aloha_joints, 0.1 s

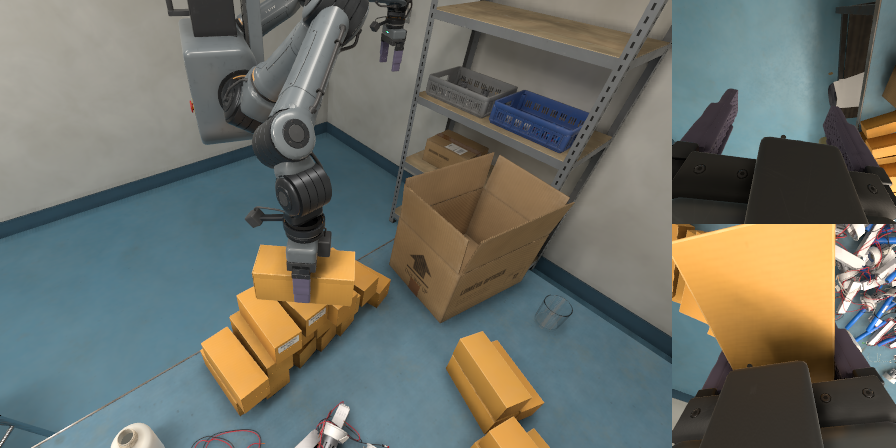R joints 148 28 77 110 50 38 134, 52 -683 431, 0 -1 -100, -39 -92 0, 75. L joints 126 -3 -144 44 -84 63 123, 624 147 528, 0 0 -100, 0 -100 0, 94. Torso joints 497. Base. Camera -70 -1116 969, 29 69 -66, 94 -34 5
[2.201, -0.061, -2.506, 0.772, -1.462, 1.101, 2.143, 1.00, 2.587, 0.482, 1.346, 1.925, 0.868, 0.656, 2.347, 0.80, 0.497, 0.000, 0.000, 0.000]

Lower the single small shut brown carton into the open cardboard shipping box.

[2.202, -0.060, -2.504, 0.776, -1.464, 1.098, 2.143, 1.00, 2.588, 0.482, 1.344, 1.926, 0.868, 0.655, 2.345, 0.77, 0.497, 0.058, 0.000, 0.121]
